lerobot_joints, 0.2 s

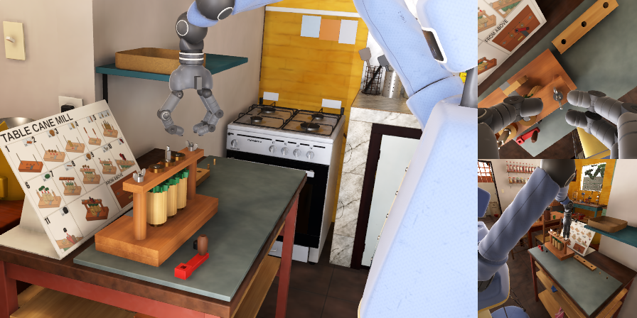R joints 141 12 -121 103 -61 46 -62, 681 37 230, -2 -1 -100, -50 -86 2, 31, tips 0 -31 158, 15 22 160, -15 23 160. Torso joints 508. Base. Camera -29 1018 573, 47 -82 -32, -85 -52 6
{"j1.pos": 141.3, "j2.pos": 12.2, "j3.pos": -121.2, "j4.pos": 102.9, "j5.pos": -61.5, "j6.pos": 45.8, "j7.pos": -62.0, "grip.pos": 20, "thumb_x.pos": 0.0, "thumb_y.pos": -31.0, "thumb_z.pos": 158.2, "index_x.pos": 15.2, "index_y.pos": 22.5, "index_z.pos": 160.0, "middle_x.pos": -15.2, "middle_y.pos": 22.6, "middle_z.pos": 160.4, "t1.pos": 508.1, "forward.pos": 0.0, "left.pos": 0.0, "turn_left.pos": 0.0}

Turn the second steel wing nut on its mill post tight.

{"j1.pos": 142.2, "j2.pos": 12.0, "j3.pos": -122.8, "j4.pos": 103.8, "j5.pos": -58.8, "j6.pos": 44.7, "j7.pos": -69.5, "grip.pos": 15, "thumb_x.pos": 0.0, "thumb_y.pos": -24.8, "thumb_z.pos": 158.7, "index_x.pos": 15.2, "index_y.pos": 18.9, "index_z.pos": 160.0, "middle_x.pos": -15.2, "middle_y.pos": 19.1, "middle_z.pos": 160.4, "t1.pos": 508.3, "forward.pos": 0.0, "left.pos": 0.1, "turn_left.pos": 0.0}
